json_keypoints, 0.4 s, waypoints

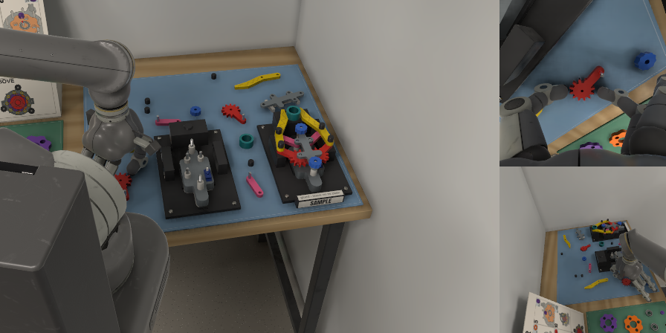R 393 68 810, -4 2 -100, -90 43 4, 49, tips 0 -37 159, 30 125 156, 0 35 161, -30 124 157. Base. Camera -352 -259 1658, 70 6 -71, 14 -99 5
{"arm": {"points": [397.8, 65.8, 930.1, 424.6, 53.0, 808.8, 361.9, 82.8, 811.7], "thumb": [0.0, -37.3, 159.0], "index": [30.3, 125.1, 156.4], "middle": [0.0, 35.4, 161.4], "ring": [-30.3, 124.0, 157.3]}, "base": [0.0, 0.0, 0.000]}

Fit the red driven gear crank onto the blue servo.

{"arm": {"points": [398.1, 66.1, 929.4, 418.7, 56.4, 808.2, 367.8, 80.5, 810.8], "thumb": [0.0, -32.1, 158.0], "index": [30.3, 125.7, 156.2], "middle": [0.0, 26.2, 159.7], "ring": [-30.3, 123.7, 157.4]}, "base": [0.1, 0.0, 0.000]}
